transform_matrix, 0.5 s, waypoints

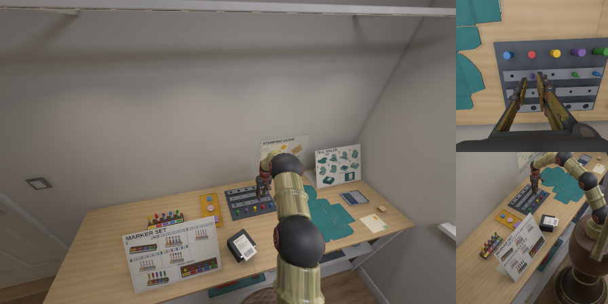R 668 -316 83, 0 1 -100, 12 99 1, 23. Base. Camera 62 156 1016, 75 -28 -60, -35 -94 0
matrix: -0.993 0.116 0.004 0.668 0.116 0.993 0.006 -0.316 -0.003 0.006 -1.000 0.083; gripper: 0.023
base: 0.000 0.000 0.000

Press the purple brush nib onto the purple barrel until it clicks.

matrix: -0.993 0.116 0.004 0.668 0.116 0.993 0.005 -0.315 -0.003 0.006 -1.000 0.083
